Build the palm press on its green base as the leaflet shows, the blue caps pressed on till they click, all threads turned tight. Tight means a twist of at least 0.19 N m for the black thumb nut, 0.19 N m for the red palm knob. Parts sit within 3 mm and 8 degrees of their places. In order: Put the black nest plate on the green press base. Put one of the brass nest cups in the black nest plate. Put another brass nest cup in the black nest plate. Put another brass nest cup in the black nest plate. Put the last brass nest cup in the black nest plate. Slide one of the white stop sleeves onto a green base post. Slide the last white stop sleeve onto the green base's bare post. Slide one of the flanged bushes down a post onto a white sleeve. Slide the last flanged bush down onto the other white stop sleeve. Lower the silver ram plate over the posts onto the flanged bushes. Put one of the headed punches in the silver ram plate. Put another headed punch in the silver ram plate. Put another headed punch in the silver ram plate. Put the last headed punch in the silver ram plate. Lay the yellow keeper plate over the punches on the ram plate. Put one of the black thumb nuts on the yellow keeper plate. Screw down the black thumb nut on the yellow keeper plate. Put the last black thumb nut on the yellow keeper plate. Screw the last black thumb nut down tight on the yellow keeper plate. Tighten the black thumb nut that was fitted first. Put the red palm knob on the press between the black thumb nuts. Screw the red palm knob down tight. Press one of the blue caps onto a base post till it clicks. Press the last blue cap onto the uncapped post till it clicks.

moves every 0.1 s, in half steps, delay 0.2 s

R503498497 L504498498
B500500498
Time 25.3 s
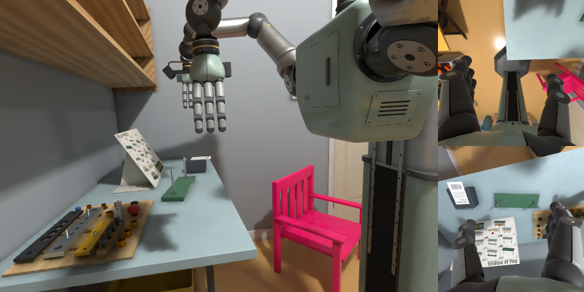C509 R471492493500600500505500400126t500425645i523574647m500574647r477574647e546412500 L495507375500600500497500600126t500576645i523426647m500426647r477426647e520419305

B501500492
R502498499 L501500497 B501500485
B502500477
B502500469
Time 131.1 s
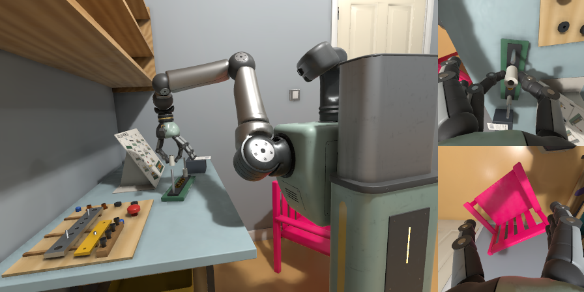C509 R656551544500600500404500472126t500425645i523574647m500574647r477574647e681472473 L451544461506600499400506507016t500519645i523412640m500485647r477413640e521463448

hold
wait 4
L499500494
L500502490
L499504488
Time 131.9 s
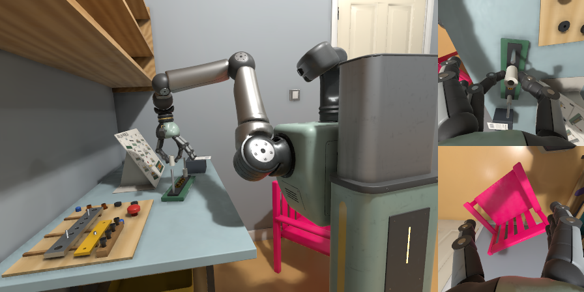C509 R656552544500600500404500472126t500425645i523574647m500574647r477574647e681472473 L451545461506600500400506507016t500519645i523412640m500485647r477413640e521463448

L499504488500500502500
L499502488
L500504490
L498506492502500500500
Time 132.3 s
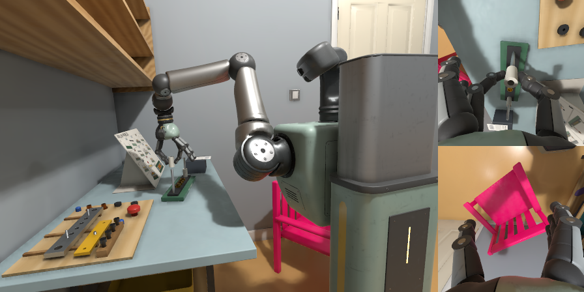C509 R656552544500600500404500472126t500425645i523574647m500574647r477574647e681472473 L451546458505600500400505507016t500519645i523412640m500485647r477413640e522463448

L499506494
L499504496
L500504498
L500504498
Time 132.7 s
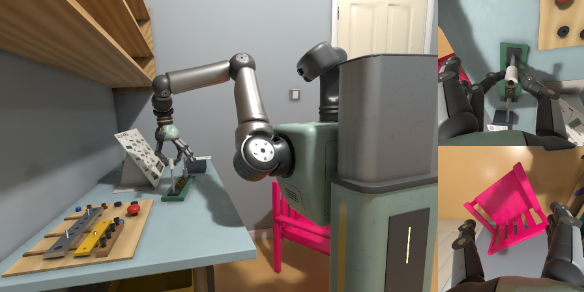C509 R656551544500600500404500472126t500425645i523574647m500574647r477574647e681472473 L450547458506600501400505507016t500519645i523412640m500485647r477413640e522464449

L500506498
L500506498
L502504498
L502504498
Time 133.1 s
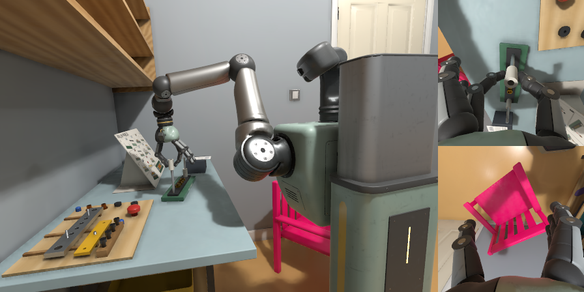C509 R656552544500600500404500472126t500425645i523574647m500574647r477574647e681472473 L450548458506600501400505507016t500519645i523412640m500485647r477413640e522464450

L500504498
hold
hold
L500500498
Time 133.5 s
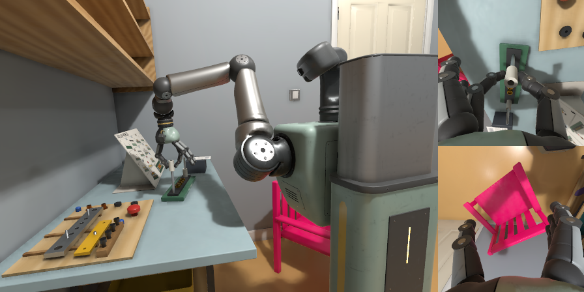C509 R656552544500600500404500472126t500425645i523574647m500574647r477574647e681472473 L450549458506600501400505507016t500519645i523412640m500485647r477413640e522465450

L500510498
L500524498
L500538498
L500550498e494518522
L500558498
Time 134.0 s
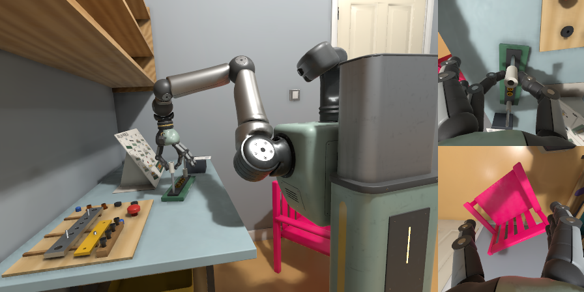C509 R656551544500600500404500472126t500425645i523574647m500574647r477574647e681472473 L450553458506600501400505507016t500519645i523412640m500485647r477413640e521467453

L500560498
L500552498
L500540498
L500528498500498502500
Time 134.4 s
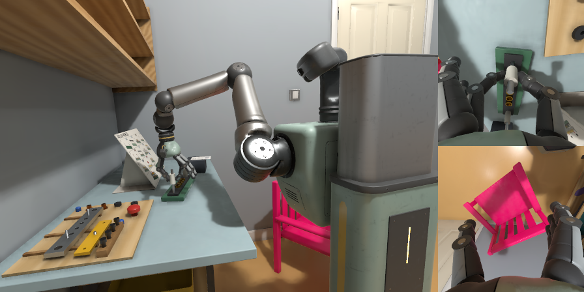C509 R656551544500600500404500472126t500425645i523574647m500574647r477574647e681472473 L450566458506600501400506507016t500519645i523412640m500485647r477413640e519472458

L500518498
L500508498
hold
hold
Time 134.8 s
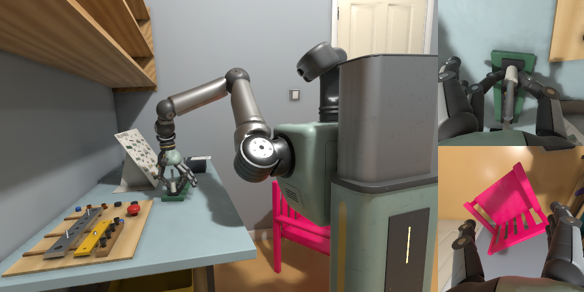C509 R656551544500600500404500472126t500425645i523574647m500574647r477574647e681472473 L450571458505600501400505506016t500519645i523412640m500485647r477413640e518474461

L500500498500502500500t500498499m500503499
L500500498500504500500t500501500m500501500
Lm500499500
Lt500501500
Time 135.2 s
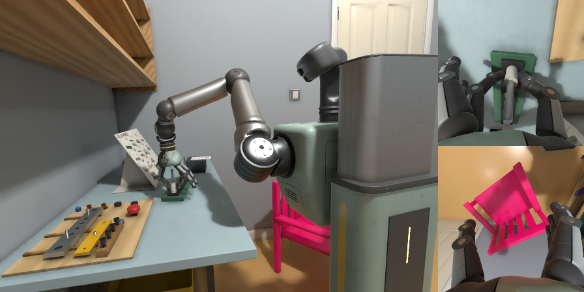C509 R656551544500600500404500472126t500425645i523574647m500574647r477574647e681472473 L450572458505600501400505507017t500519645i523412640m500485647r477413640e518474461

Lt500501500m500499500
Lt500502500m500499500
Lt500504500m500496500
hold
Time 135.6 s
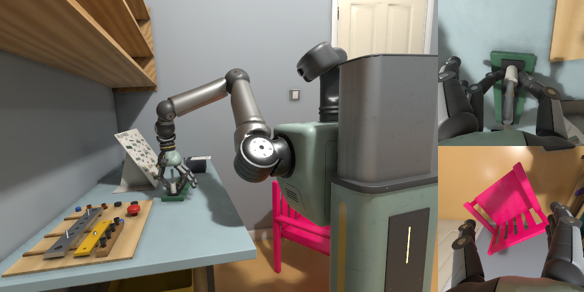C509 R656552544500600500404500472126t500425645i523574647m500574647r477574647e681472473 L450572458505600501400505508020t500521645i523412640m500483647r477413640e518474461

Lt500502500i500494496m500496500r500493496
L500496498i500491494r500490494
L500480498500498500500i500488492r500489492
L500462498i500490493r500491493
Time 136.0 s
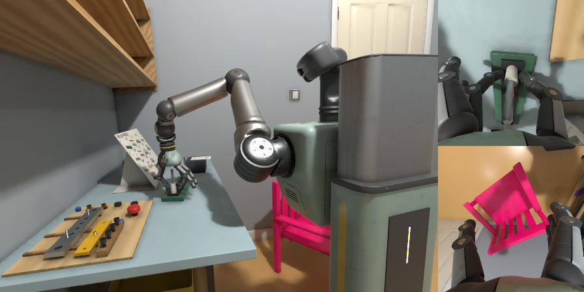C509 R656552544500600500404500472126t500425645i523574647m500574647r477574647e681472473 L450572458505600501400505508027t500524645i523410638m500479647r477410639e518474461

L502442498500498500500r500493494
L500428498i500497498
L493422495e503464458
L484428491500502498500
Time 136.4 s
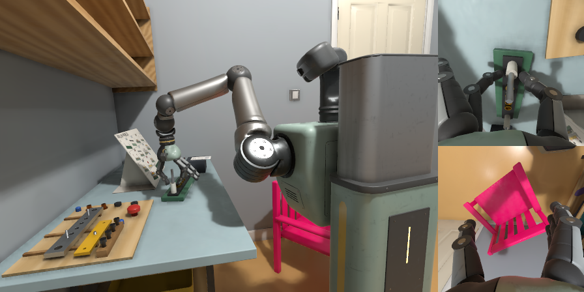C509 R656552544500600500404500472126t500425645i523574647m500574647r477574647e681472473 L450562458505600501400505507028t500524645i523398630m500478647r477400631e521469456

L462444486500504498500i500498498r500499499
L443472482500508500500
L423500476500510500500
L412520472500510498500
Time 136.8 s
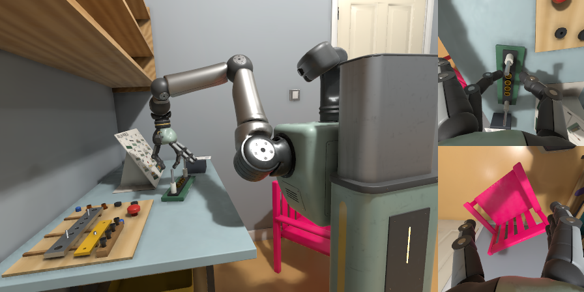C509 R656552544500600500404500472126t500425645i523574647m500574647r477574647e681472473 L445548456505600500401505509028t500524645i523399631m500478647r477398629e515464449

L407534469500510500500
L409542468500510500500
L409546468500512500500
L412548472500512502500
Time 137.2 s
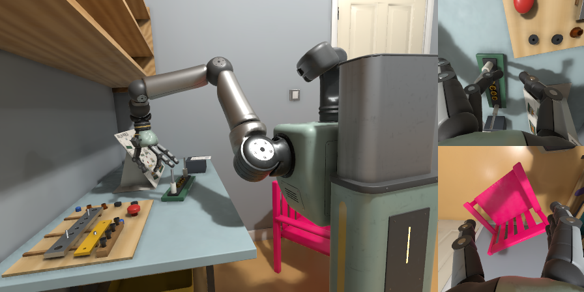C509 R656551544500600500404500472126t500425645i523574647m500574647r477574647e681472473 L426553450506600500402506517028t500524645i523399631m500478647r477398629e494469447

L414548471500510502500
L418546472500508502500
L427538475500508502500
L436530479500508502500
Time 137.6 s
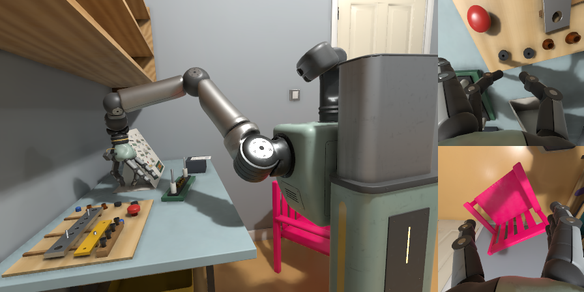C509 R656551544500600500404500472126t500425645i523574647m500574647r477574647e681472473 L406564444507600499403507525028t500524645i523399631m500478647r477398629e475478442

L447522483500508502500
L458516484
L471508490500504500500
L482504492
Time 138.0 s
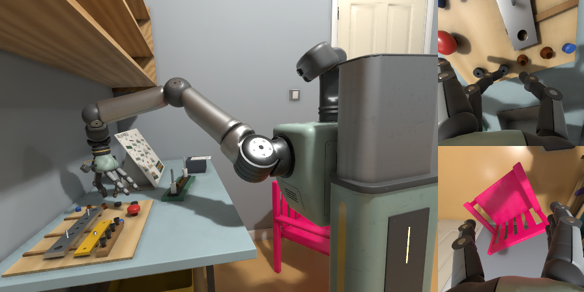C509 R656551544500600500404500472126t500425645i523574647m500574647r477574647e681472473 L392570440506600499405506530028t500524645i523399631m500478647r477398629e463485435

L491500496
hold
hold
hold
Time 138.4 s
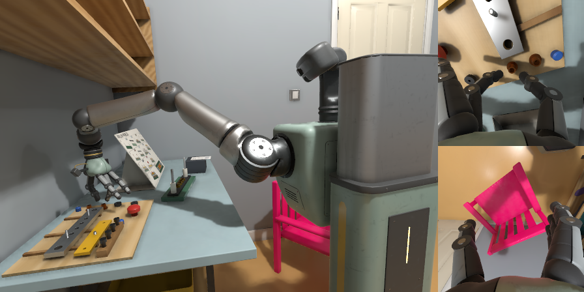C509 R656551544500600500404500472126t500425645i523574647m500574647r477574647e681472473 L388571439507600499405507532028t500524645i523399631m500478647r477398629e460486433

L502498498
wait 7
L504496499
hold
hold
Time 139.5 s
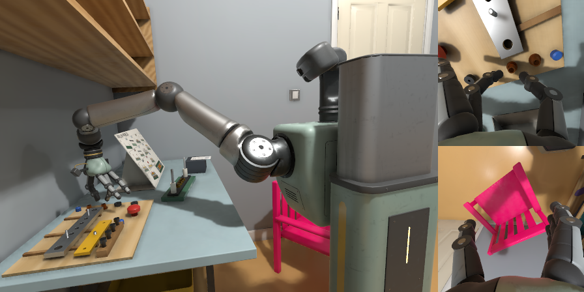C509 R656551544500600500404500472126t500425645i523574647m500574647r477574647e681472473 L389571439506600499405506532028t500524645i523399631m500478647r477398629e461486433

L502498500
hold
L502500500
L502508500
L502516500
L502520498
